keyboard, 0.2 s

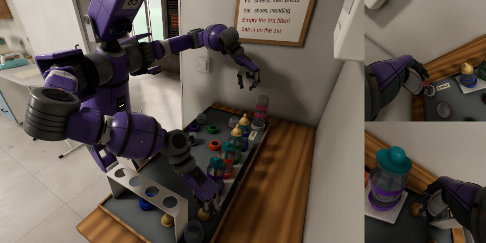R 55 530 371, 0 100 0, 77 0 -64, 27, tips 15 26 124, 24 67 125, 6 68 125, -10 40 66. L 280 332 818, 0 100 -1, -92 1 39, 24, tips 15 -28 124, 24 -66 125, 6 -66 126, -10 -40 66. Base. Camera 1477, -1 53 85, 100 2 0

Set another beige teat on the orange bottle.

R> f11 x8 thumb 0 3 0 index 0 -4 0 middle 0 -3 0
